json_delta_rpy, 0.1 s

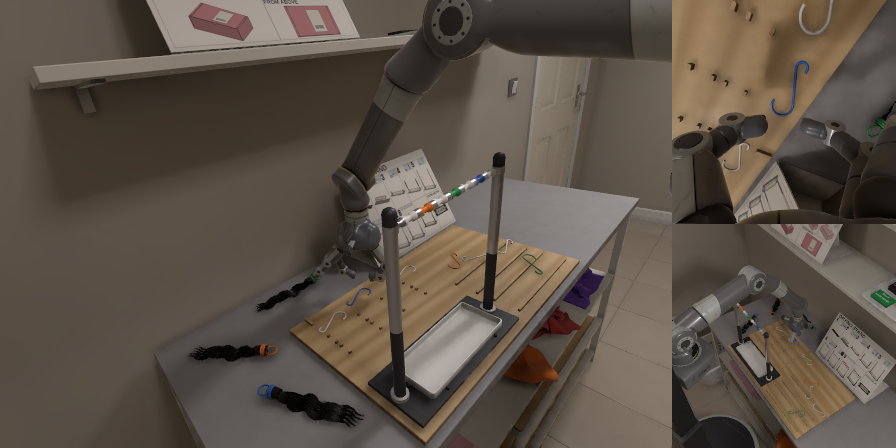R 698 -148 60, 1 0 -100, 99 13 1, 36, tips 0 -31 158, 30 125 157, 0 29 160, -30 124 157. Base. Camera 314 541 588, 49 -76 -42, -86 -49 -12

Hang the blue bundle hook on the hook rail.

{"arm": {"position": {"x": -0.1, "y": -0.3, "z": -10.1}, "grip": 0.23}}
